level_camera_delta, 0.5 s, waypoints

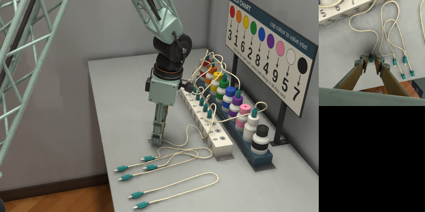R -11 750 995, -14 99 3, -20 0 -98, 26. Base. Camera 1630, 0 54 84, 100 1 0

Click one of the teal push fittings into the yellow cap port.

R500505500500500500490
